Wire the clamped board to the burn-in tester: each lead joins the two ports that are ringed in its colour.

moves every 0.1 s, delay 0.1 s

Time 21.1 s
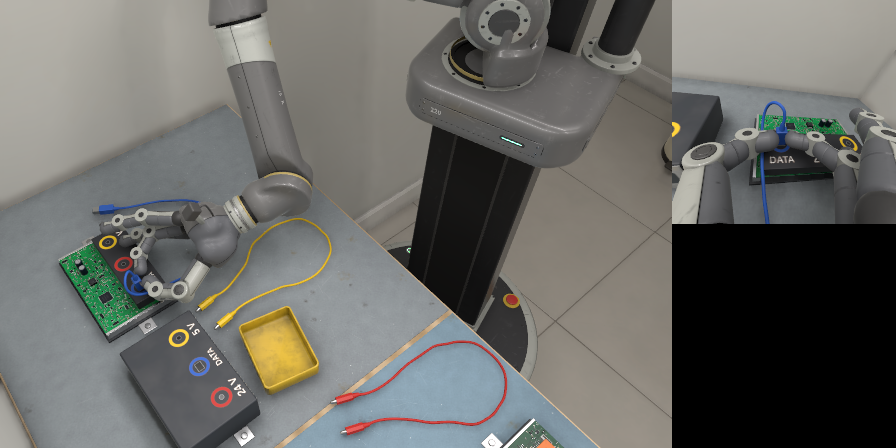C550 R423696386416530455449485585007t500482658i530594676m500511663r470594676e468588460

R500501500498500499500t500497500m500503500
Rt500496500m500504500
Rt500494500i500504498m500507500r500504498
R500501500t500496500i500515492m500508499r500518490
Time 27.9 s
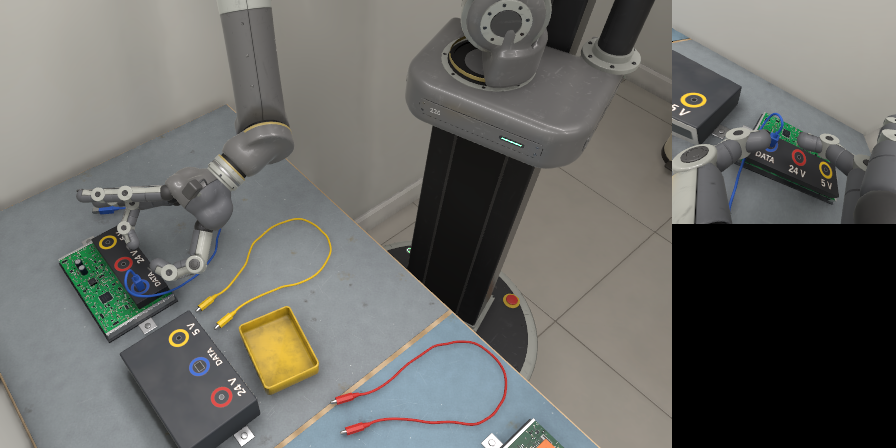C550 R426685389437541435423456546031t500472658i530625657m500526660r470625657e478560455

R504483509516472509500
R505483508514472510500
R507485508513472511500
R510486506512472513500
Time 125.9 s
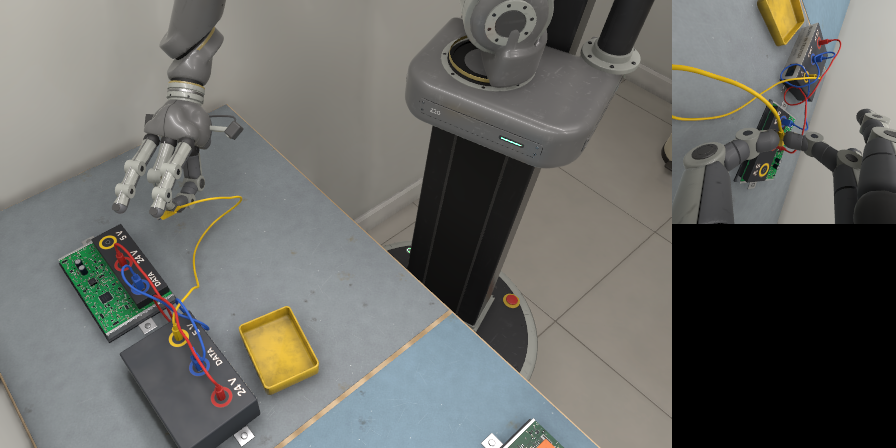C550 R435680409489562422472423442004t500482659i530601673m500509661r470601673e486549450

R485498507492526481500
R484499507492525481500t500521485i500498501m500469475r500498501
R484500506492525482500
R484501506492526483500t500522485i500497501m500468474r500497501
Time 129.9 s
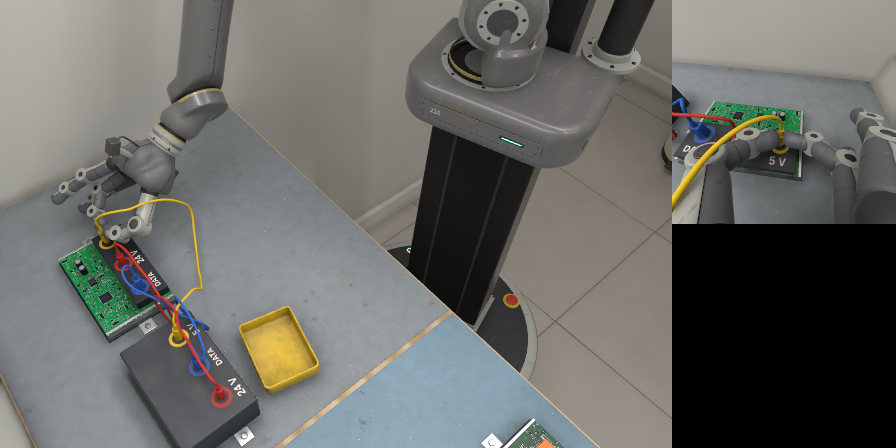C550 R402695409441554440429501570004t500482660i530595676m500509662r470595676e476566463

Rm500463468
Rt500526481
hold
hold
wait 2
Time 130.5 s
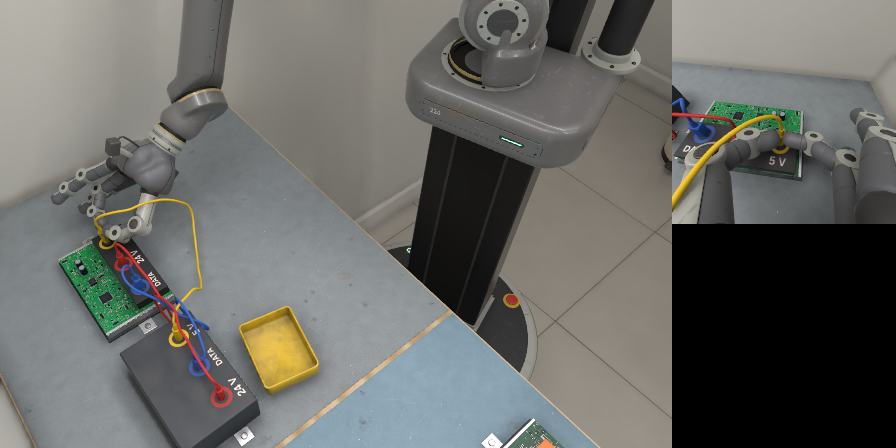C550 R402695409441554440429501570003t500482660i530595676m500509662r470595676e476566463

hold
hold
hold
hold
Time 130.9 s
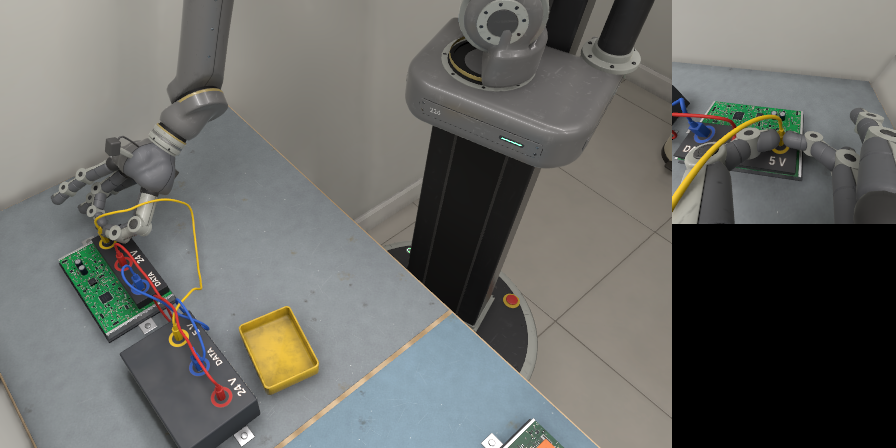C550 R402695409441554440429501570003t500482660i530595676m500509662r470595676e476566463

hold
hold
hold
hold
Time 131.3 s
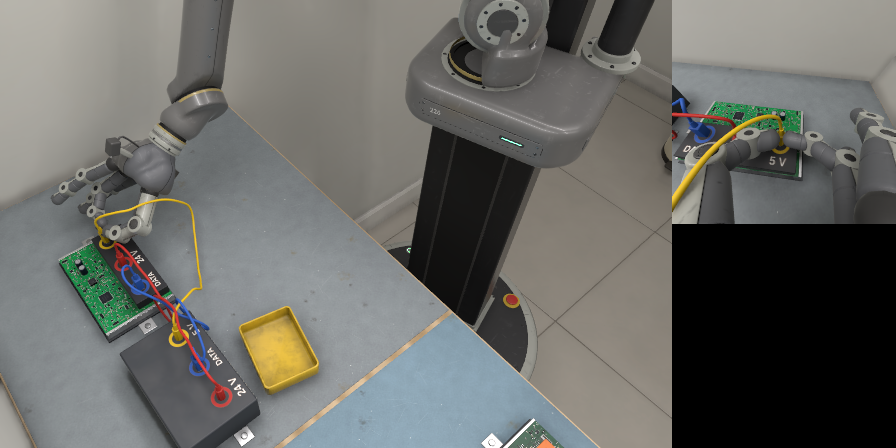C550 R402695409441554440429501570003t500482660i530595676m500509662r470595676e476566463

hold
hold
hold
hold
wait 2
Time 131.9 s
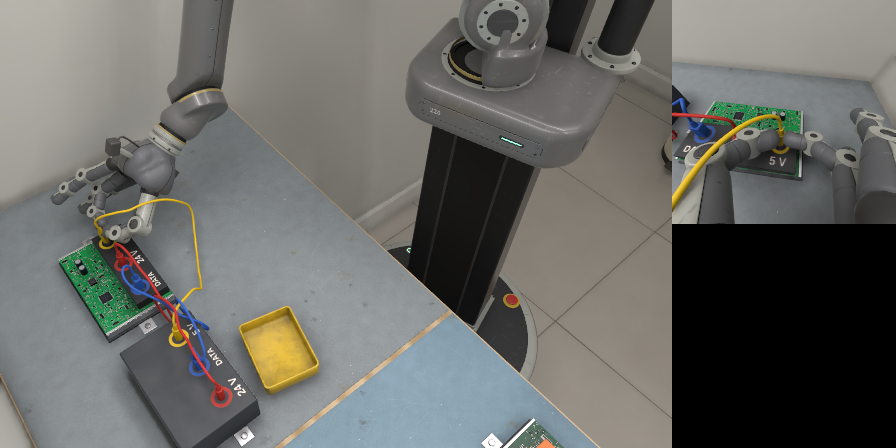C550 R402695409441554440429501570003t500482660i530595676m500509662r470595676e476566463

hold
hold
hold
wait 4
R500504500
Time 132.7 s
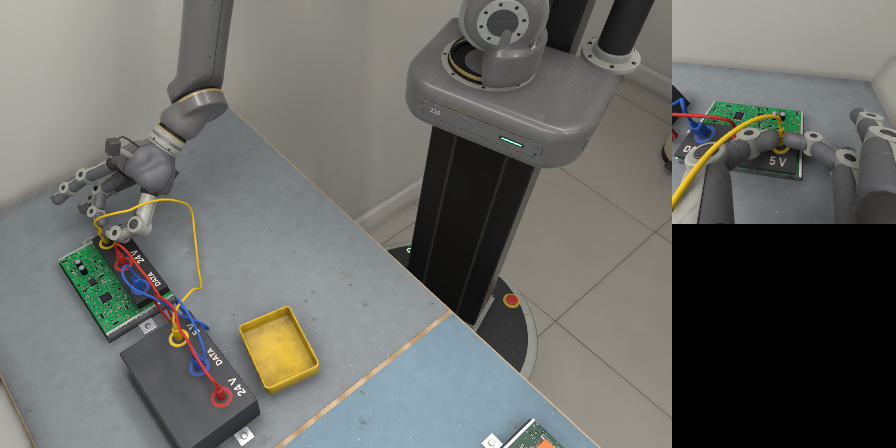C550 R402695409441554440429501570003t500482660i530595676m500509662r470595676e476566463

R500507500
R500509501
R500511501
R500512501
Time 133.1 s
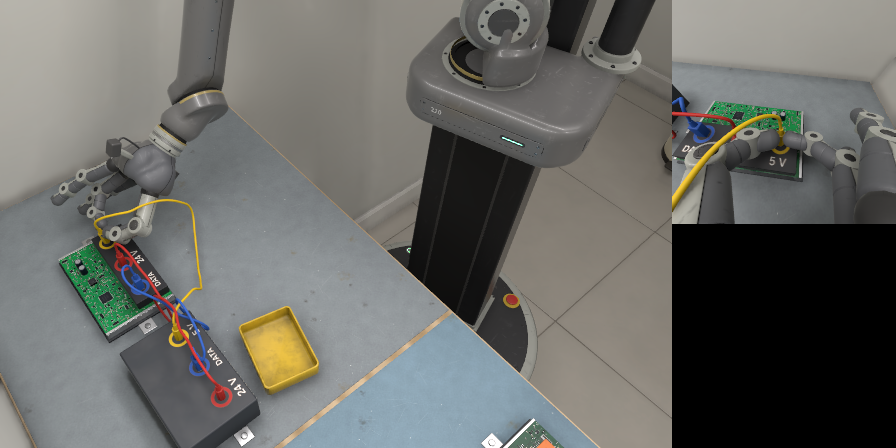C550 R402696409441553439429501570003t500482660i530595676m500509662r470595676e476567463

R499509500
hold
hold
hold
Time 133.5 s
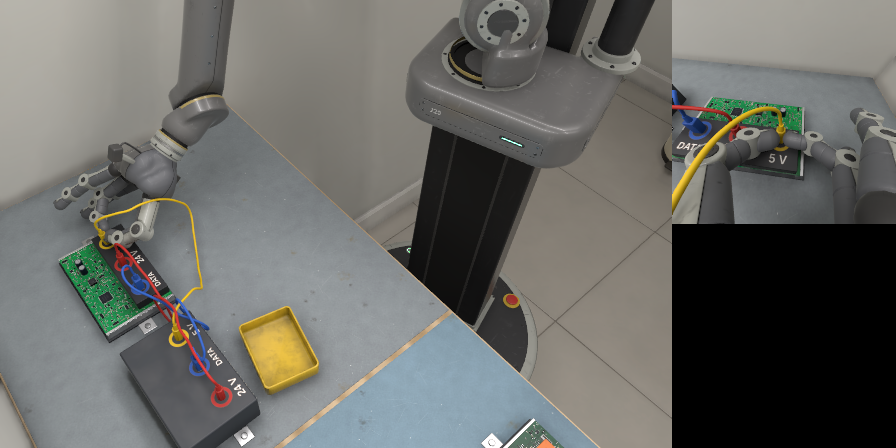C550 R402698409441554440429501570003t500482660i530595676m500509662r470595676e475569463

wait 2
R499500500t500524483i500502499m500466472r500502499
Rt500513490i500514492m500482485r500514493
R500499499t500500496i500517491m500504495r500524486
Rt500495498i500521487m500512498r500521486
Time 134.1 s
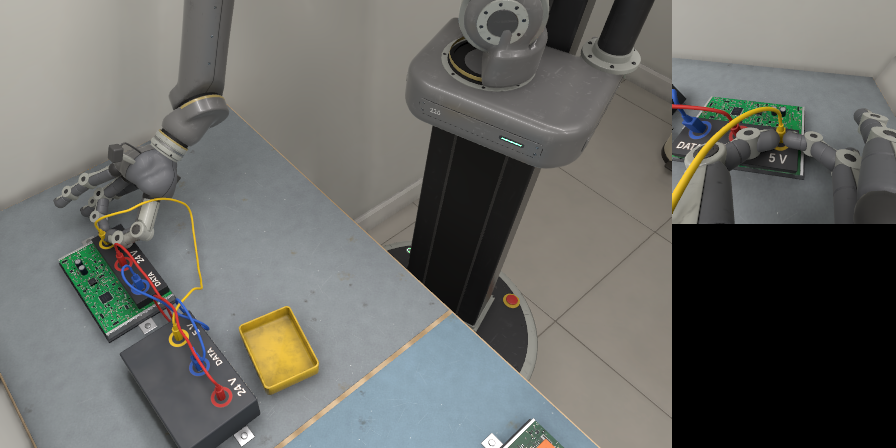C550 R402698409441554440429501571004t500482659i530607670m500510661r470609669e475568463

Rt500494499i500517487m500513499r500516487
R500499501t500494500i500511491r500505496
Rt500497500i500507494m500503501r500507494
Rt500501500m500499500r500505496
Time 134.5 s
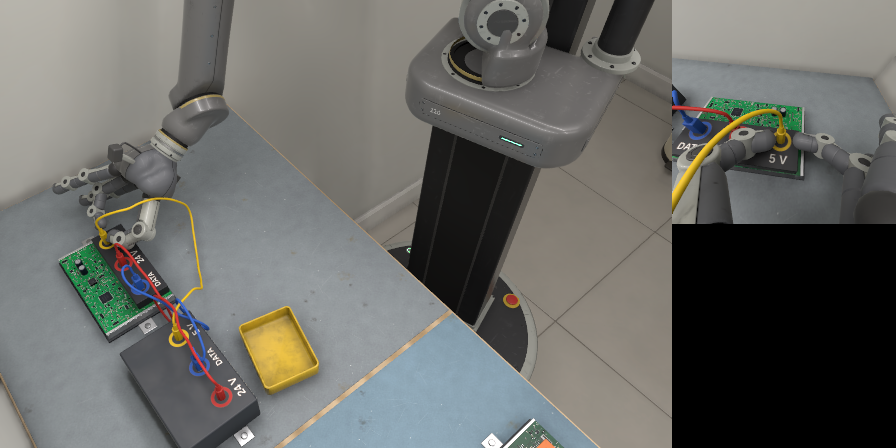C550 R402698409441554440429501571022t500477658i530624658m500522660r470620661e475568463

Ri500501499m500498500r500504496
R500499499
R500497498
R499494498
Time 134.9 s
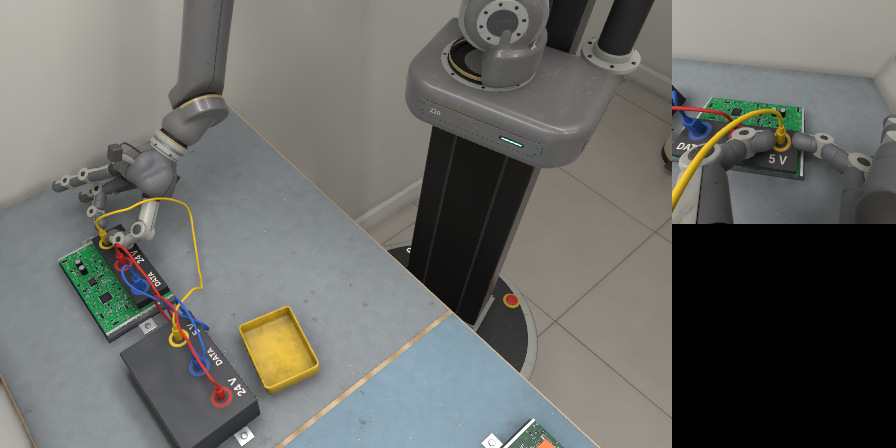C550 R402698409441554440429501571019t500478658i530624657m500520660r470624658e475568463

R498493496
R498494495
R498497496
R499499499
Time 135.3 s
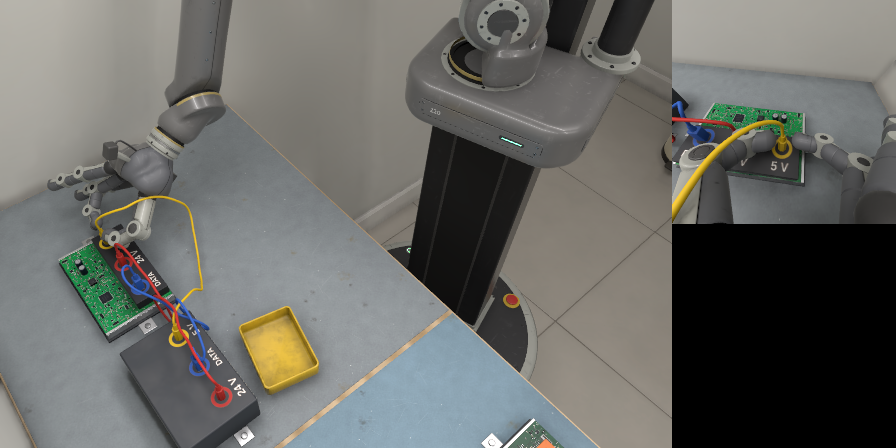C550 R401695407441554440429501571018t500478658i530625657m500520660r470624657e476566462

hold
hold
R499499499t500504500m500495500
R499498499
R499499499t500504500m500495500
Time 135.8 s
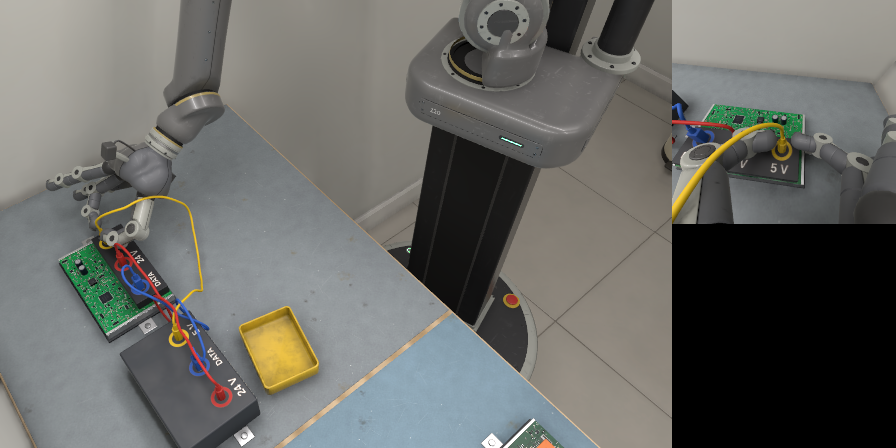C550 R401695407441554440429501571014t500480658i530625657m500518660r470624657e476566462

Rt500504500m500495500
Rm500495500
Rt500504500m500495500
Rt500499500m500495500
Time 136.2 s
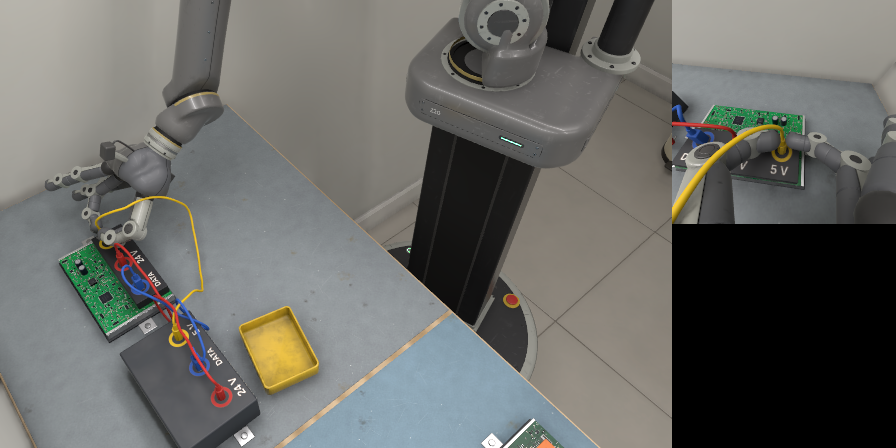C550 R401695406441554440429501571005t500484658i530625657m500512660r470624657e476566462

Rt500503498i500499501m500494497r500499501
Rt500512493i500494505m500481488r500495505
Rt500521486i500493506m500471477r500493506
R500499500t500522485i500492506m500468474r500493506
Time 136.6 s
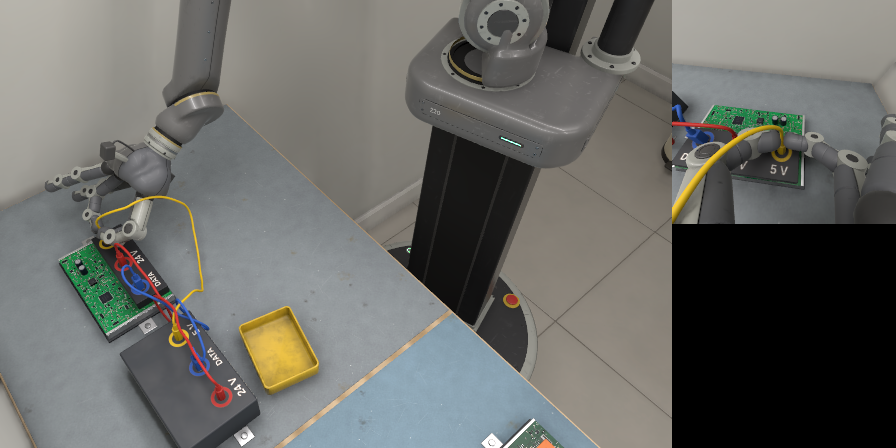C550 R401695406441554440429501571000t500486657i530620661m500509659r470621661e476566462

Ri500492506r500492506
Ri500492506m500468475r500492506
R500500501i500492505r500492506
R500501502i500492505r500492505
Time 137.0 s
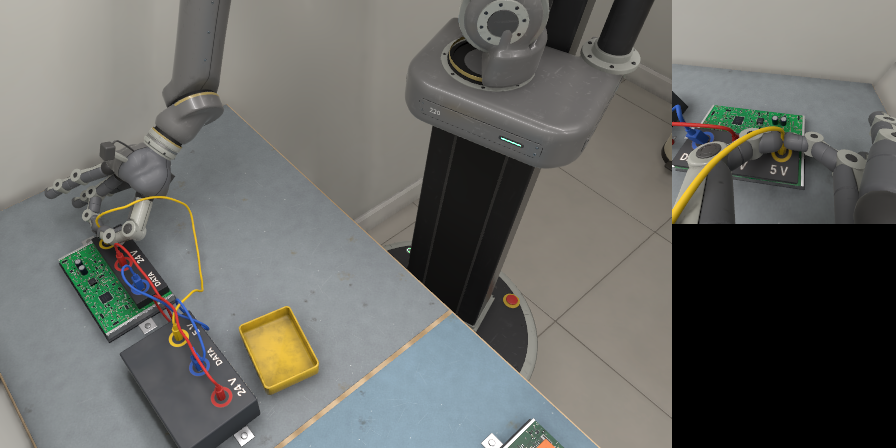C550 R401695406441554440429501571000t500487657i530610668m500509659r470611668e476566462

R500502501i500492505r500493504
R501505501i500492505r500495503
R501508501i500492504r500494503
R501511501
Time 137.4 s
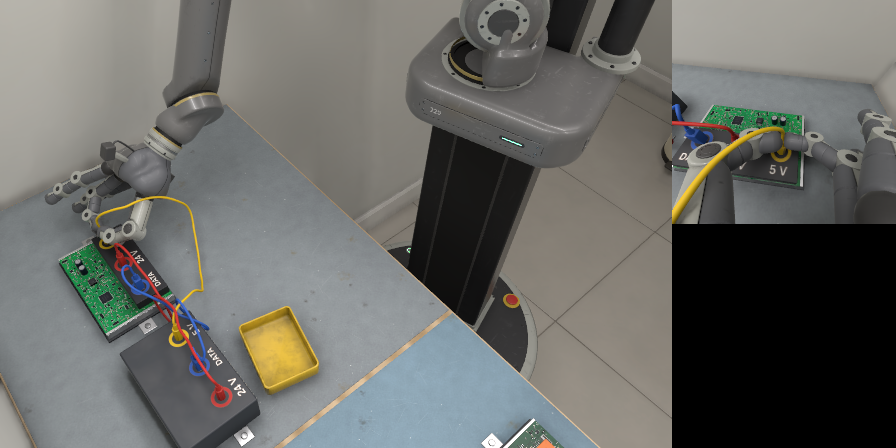C550 R401695407441553440429501570000t500487656i530602673m500509659r470604672e476567462

R500513501i500495502r500496502
R501514501i500496502m500468476r500496502
R501513502
hold
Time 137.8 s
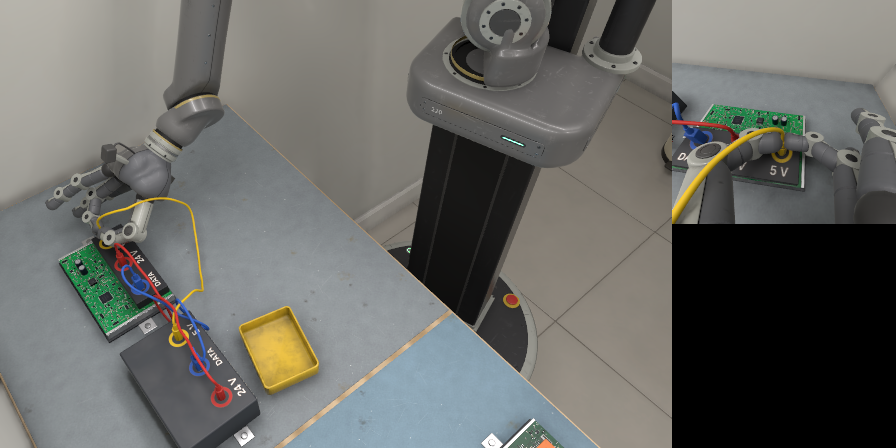C550 R401696406441553439429501570000t500487655i530595676m500509658r470598675e475568462

Rt500520488r500497501
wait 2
R500506501t500518490i500503498m500472481r500502499
R499500499t500507496i500515492m500486492r500514492
R499499498t500495501i500517490m500505500r500517491
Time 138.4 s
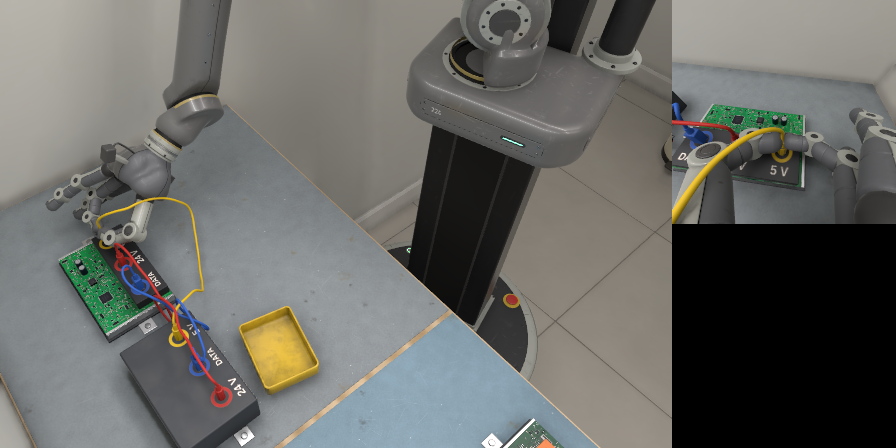C550 R401696406441554440429501570000t500487656i530596676m500509658r470596676e476566461

Rt500491502i500522486m500512502r500521486
Rt500490502i500519487m500513502r500518487
hold
Rt500497500m500503500
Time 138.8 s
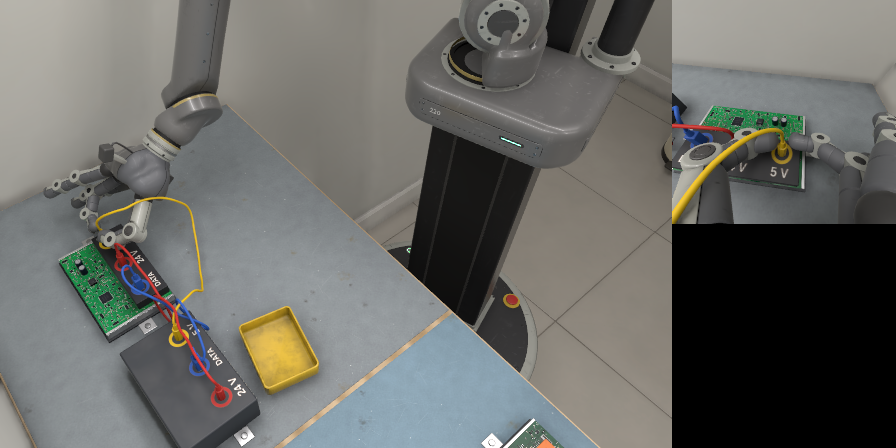C550 R400695406441554440429501571019t500478658i530622659m500520660r470621660e476567462

R501500501t500498500m500502500r500502498
R504497504t500489500m500510500
R508493508t500483501m500512500
R512488513t500483501m500510500
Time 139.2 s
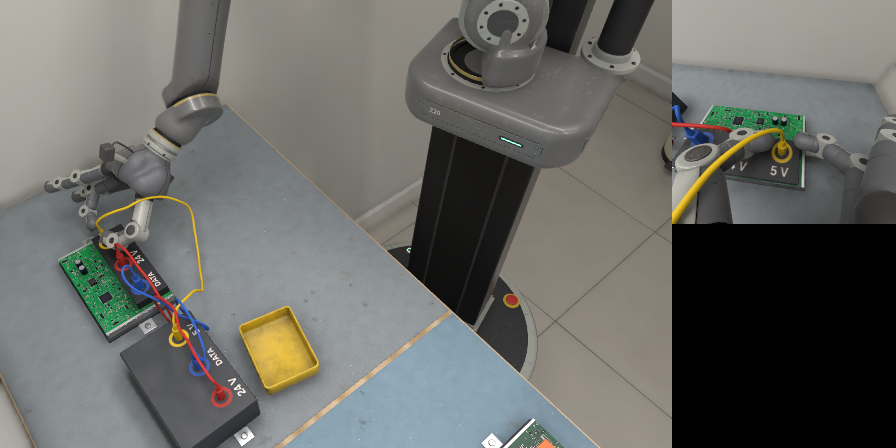C550 R401695407441554440429501571032t500471658i530624658m500527660r470624657e477565463

R516486518501500500500t500493500e511481505
R516486524503501497500t500500499
R515486528505502495500t500503500
R514487534507502493500
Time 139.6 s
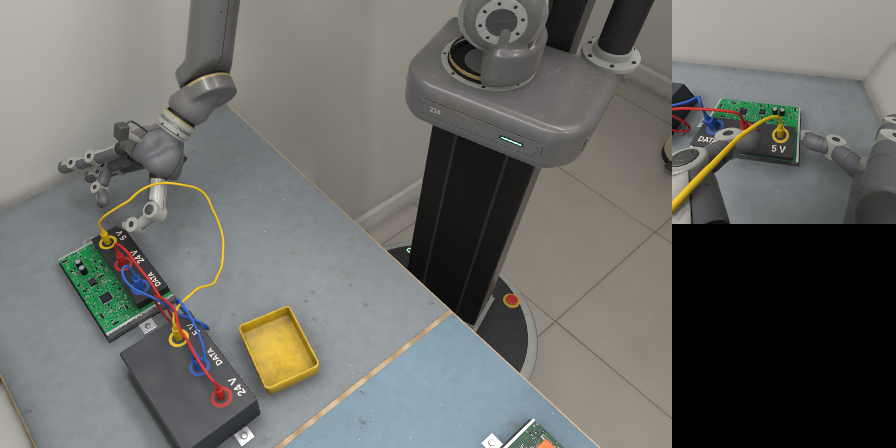C550 R408689416442557442430501572049t500462657i530624658m500534660r470625657e483555465

R513486536508503492500
R511481534508504491500
R510474529508504492500
R508468523506504493500
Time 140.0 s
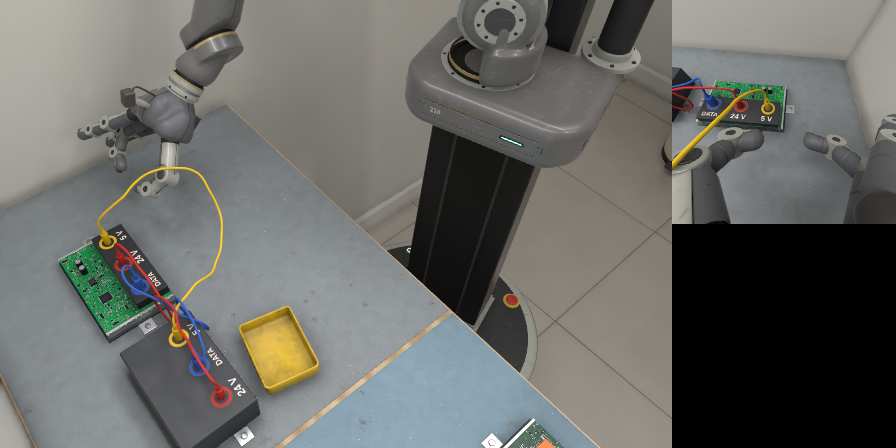C550 R413681431446570453434500575047t500464658i530624658m500534660r470625657e494542465

R506466517505504495500
R504473511503503496500
R502483506502502497500
R500493503
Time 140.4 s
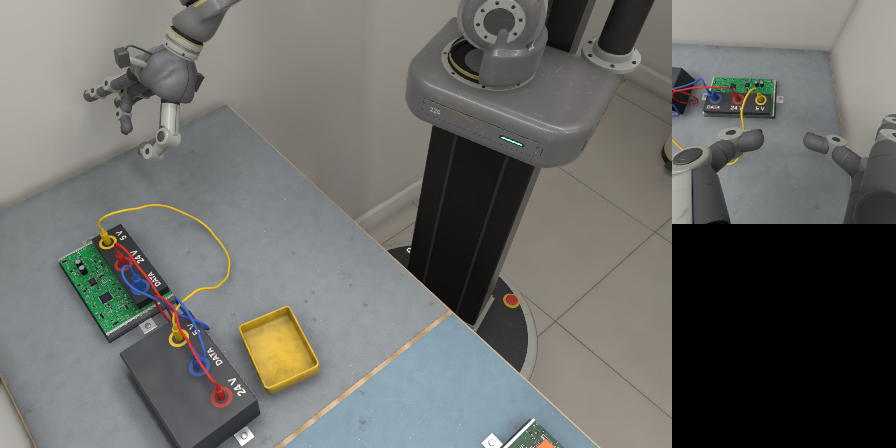C550 R416669438448576460438500579047t500464658i530624658m500534660r470625657e504532462

hold
R500500500
hold
hold
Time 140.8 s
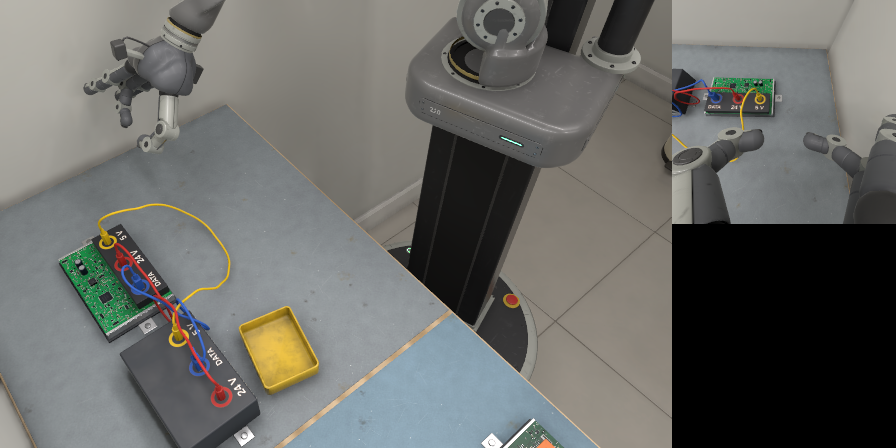C550 R416668439449576461439500579047t500464658i530624658m500534660r470625657e505532462

hold
hold
hold
hold
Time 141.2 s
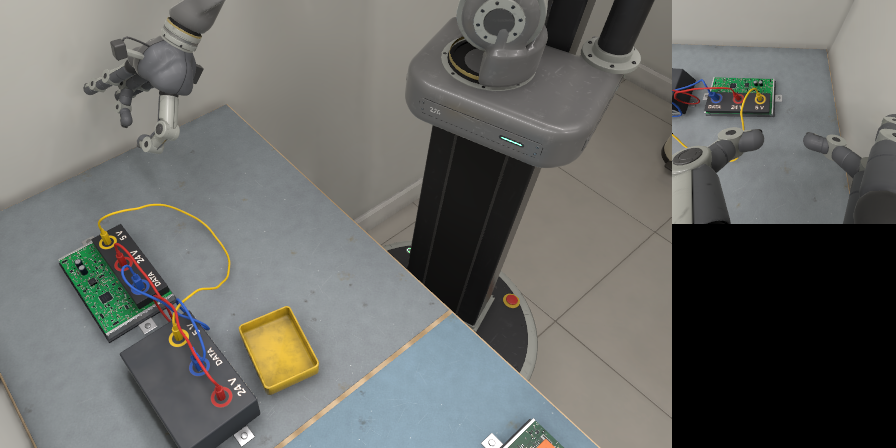C550 R416668439449576461439500579047t500464658i530624658m500534660r470625657e505532462

hold
hold
hold
hold
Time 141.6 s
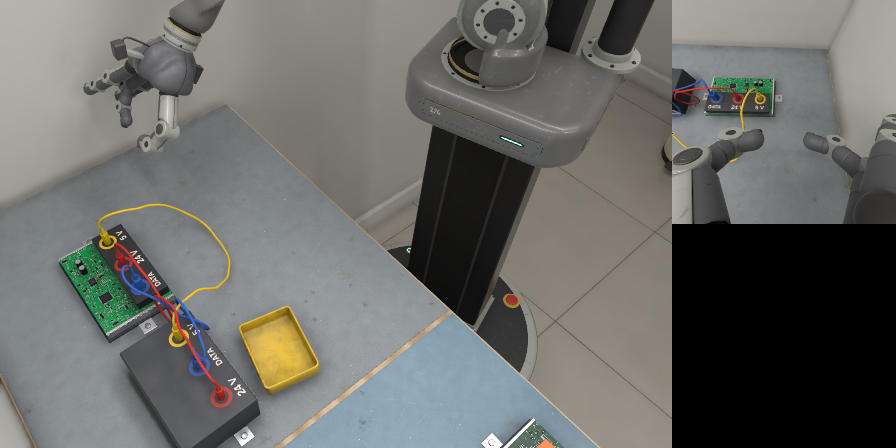C550 R416668439449576461439500579047t500464658i530624658m500534660r470625657e505532462

done
